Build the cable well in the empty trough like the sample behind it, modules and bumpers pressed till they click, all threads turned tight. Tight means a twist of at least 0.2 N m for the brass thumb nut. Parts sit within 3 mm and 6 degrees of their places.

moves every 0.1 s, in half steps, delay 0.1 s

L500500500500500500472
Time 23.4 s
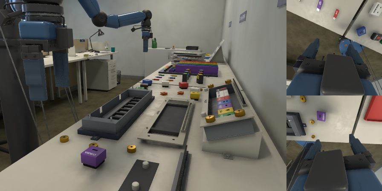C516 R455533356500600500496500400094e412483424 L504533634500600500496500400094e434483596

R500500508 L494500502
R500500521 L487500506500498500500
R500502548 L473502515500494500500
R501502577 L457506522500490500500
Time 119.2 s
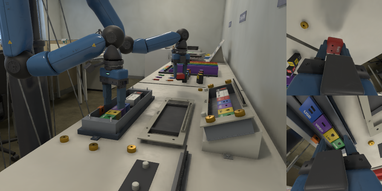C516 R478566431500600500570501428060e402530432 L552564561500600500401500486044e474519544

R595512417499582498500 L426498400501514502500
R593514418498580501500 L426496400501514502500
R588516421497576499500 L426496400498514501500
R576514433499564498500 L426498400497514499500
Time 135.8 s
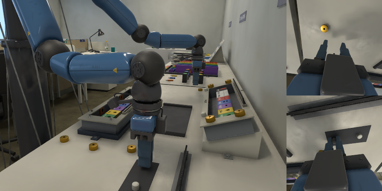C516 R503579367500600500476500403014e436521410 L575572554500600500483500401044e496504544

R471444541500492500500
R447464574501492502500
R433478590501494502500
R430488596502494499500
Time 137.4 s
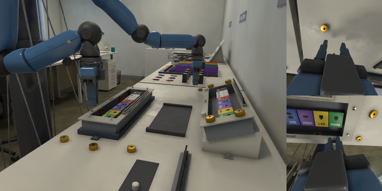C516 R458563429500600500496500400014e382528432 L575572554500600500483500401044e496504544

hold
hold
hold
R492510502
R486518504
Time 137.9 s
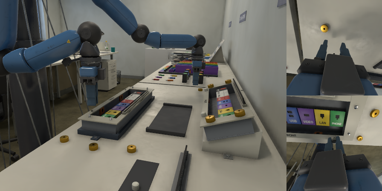C516 R458563430500600500496500400014e381528432 L575572554500600500483500401044e496504544

R489518502
R497512499
R503508498
R504506500
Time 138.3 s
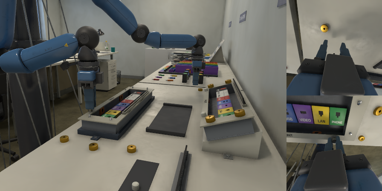C516 R456567430500600500496500400014e378527432 L575572554500600500483500401044e496504544

R503508501
R500510500
hold
hold
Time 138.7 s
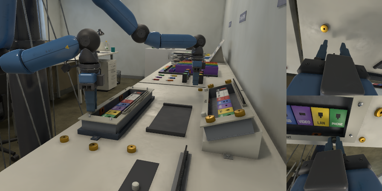C516 R457569430500600500496500400014e378527432 L575572554500600500483500401044e496504544

hold
R500502500501500502510
R500502500501500502509
hold
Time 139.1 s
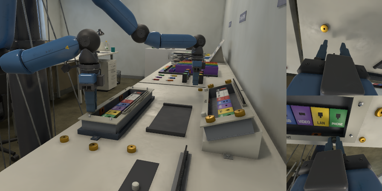C516 R456569430500600500496500400014e378527432 L575572554500600500483500401044e496504544

hold
hold
hold
R498498501
R498492501
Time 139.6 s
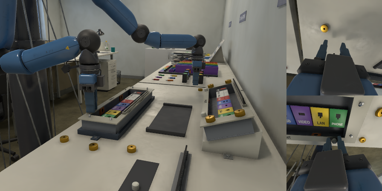C516 R457569430499600500496500400023e379527432 L575572554500600500483500401044e496504544

R500486500
R502482499
R500484500
hold
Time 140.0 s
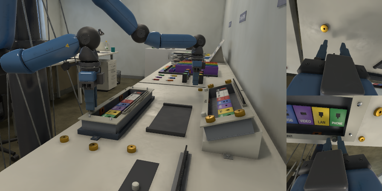C516 R457567430500600500496500400023e379527432 L575572554500600500483500401044e496504544

R500498500
R500498500500500500477
hold
hold
hold
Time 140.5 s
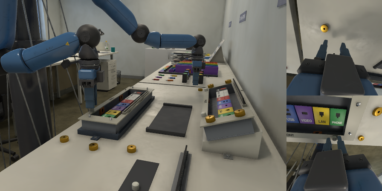C516 R456566430499600500496500400023e380528432 L575572554500600500483500401044e496504544

hold
hold
hold
hold
R500506500
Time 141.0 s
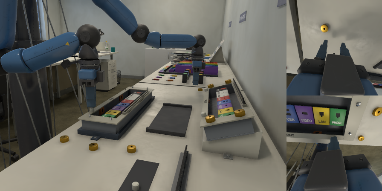C516 R456566430499600500496500400000e380528432 L575572554500600500483500401044e496504544

R500512500
R499516498
R497522499
R497528499
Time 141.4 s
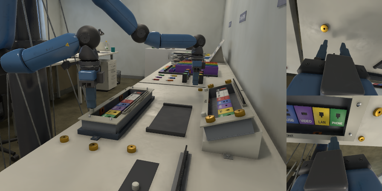C516 R457567430500600500496500400000e379527432 L575572554500600500483500401044e496503544

R499532498
hold
hold
R499522498501500502540
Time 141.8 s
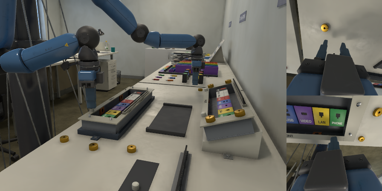C516 R457567430501600500496500400000e379527432 L574572554501600500483500401044e496503544

R500508496501498502540
R502492480501494502540
R509478457500490500540
R518482426500482500532
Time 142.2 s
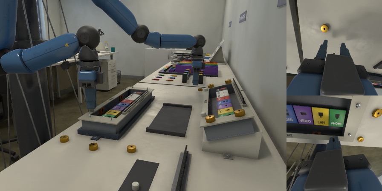C516 R457566428500600500498500400012e380528433 L575572554500600500483500401044e496504544

R523500399500474500500
R526510388498472501500
R528516387498472501500
R523524402497476499500
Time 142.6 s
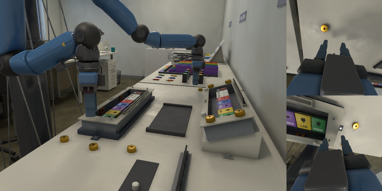C516 R462565408500600501516501401044e391530436 L575572554500600500483500401044e496504544

R517530424497482499500
R512526451498488501500
R507516473499492498500
R502508487499496498500
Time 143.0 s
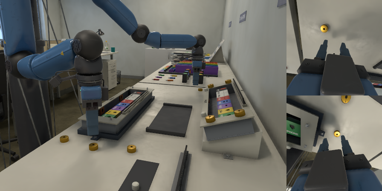C516 R466571391499600501530501405044e400530432 L575572554500600500483500401044e496504544

hold
hold
hold
R500500500500490500500
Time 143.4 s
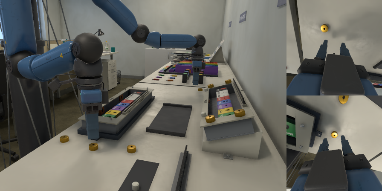C516 R466572389500600501531501405044e401530432 L575572554500600500483500401044e496504544

R500500500500480500500
R501504497500466500500
R500512496500456500500
R499534498500470500500
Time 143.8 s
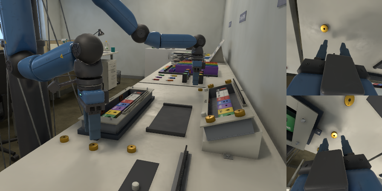C516 R466572389500600501546501411044e401530432 L575572554500600500483500401044e496504544

R500552500500490500490
R500544500
R498528501499500498476
R498514501
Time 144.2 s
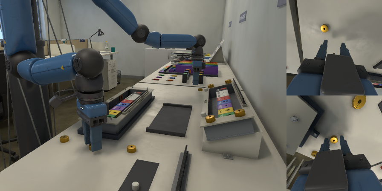C516 R466582389500600501558501418030e400530433 L575572554500600500483500401044e496504544

hold
hold
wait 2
R500492500501472502500
R498474501501444502500
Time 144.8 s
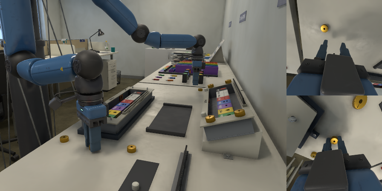C516 R466582389501600500558500418024e400530433 L575572554500600500483500401044e496504544

R502442503500434500500
R504422514500434500500
R516432553500434500500
R530454596500434500500
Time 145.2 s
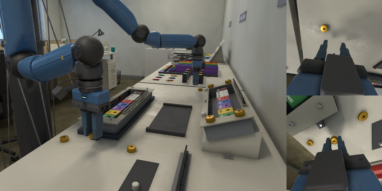C516 R467571390500600500589500453024e401530432 L575572554500600500483500401044e496504544

R538474617500434500500
R538486622501432497500
R539494623502432496500
R539496623502434499500
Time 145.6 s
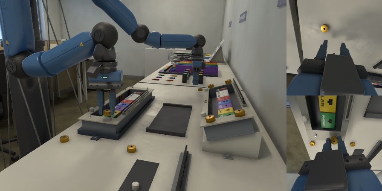C516 R474564414501600499600499504024e400530432 L575572554500600500483500401044e496504544

R539496623502434499500
R539498626502434499500
R539498626502434499500
R538496624503434501500
